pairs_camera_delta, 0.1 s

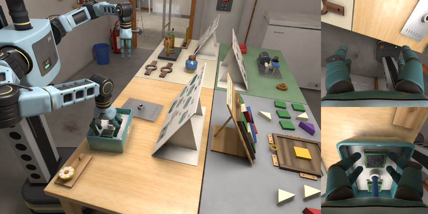R -221 98 892, -4 80 60, -100 -8 3, 58, tips 19 -36 131, 19 38 131, -19 37 131, -19 -37 131. L -191 -317 1218, -4 81 59, 3 59 -81, 112, tips 19 66 131, 19 -66 131, -19 -66 131, -19 66 131. Base. Camera 697, 3 -81 -59

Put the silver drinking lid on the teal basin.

R: position x=+8 y=-46 z=-25 rotation rx=+0.1 ry=-2.0 rz=-1.4 grip=+3 thumb thumb_x=+0 thumb_y=-3 thumb_z=+1 index index_x=+0 index_y=+1 index_z=+0 middle middle_x=+0 middle_y=+1 middle_z=+0 ring ring_x=+0 ring_y=-2 ring_z=+0 | L: position x=+0 y=+0 z=+0 | base forward=+0 left=+0 turn_left=+0.0
